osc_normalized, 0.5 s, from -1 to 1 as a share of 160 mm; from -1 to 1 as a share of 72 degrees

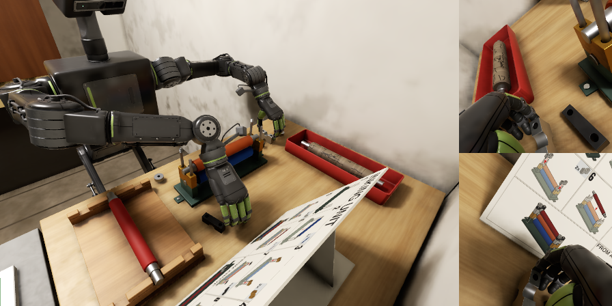R 599 78 851, 0 0 -100, 100 -9 0, 51, tips 14 13 124, 22 86 125, 4 72 124, -13 75 122, -27 77 109. L 405 443 854, -1 0 -100, -100 -7 1, 53, tips 14 -13 124, 22 -86 125, 5 -76 125, -13 -76 122, -28 -78 109. Base. Camera 867 -193 1321, -59 55 -60, 67 75 3

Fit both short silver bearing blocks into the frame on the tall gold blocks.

[0.001, 0.005, 0.175, 0.000, 0.000, 0.000, 0.27, 0.000, 0.000, 0.000, 0.001, -0.010, 0.000, 0.000, 0.000, 0.000, 0.000, 0.000, 0.000, 0.000, 0.000, 0.000, 0.002, -0.002, 0.155, 0.000, 0.000, 0.000, 0.20, 0.000, 0.000, 0.000, 0.000, 0.000, 0.000, 0.000, 0.000, 0.000, 0.000, 0.000, 0.000, 0.000, 0.000, 0.000, 0.000, 0.000, 0.000]
